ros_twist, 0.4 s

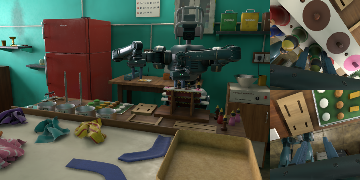R 344 -293 211, 0 0 -100, -1 -100 0, 42. L 421 10 155, 0 0 -100, 58 -82 0, 33. Base. Camera 1822 228 475, -92 -33 -22, -34 94 1

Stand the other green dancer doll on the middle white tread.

right_twist: {linear: {x: 0.000, y: 0.000, z: 0.000}, angular: {x: 0.00, y: 0.00, z: 0.00}}
right_gripper: {position: 0.042}
left_twist: {linear: {x: 0.000, y: 0.000, z: 0.000}, angular: {x: 0.00, y: 0.00, z: 0.00}}
left_gripper: {position: 0.048}
cmd_vel: {linear: {x: 0.000, y: 0.000}, angular: {z: 0.000}}
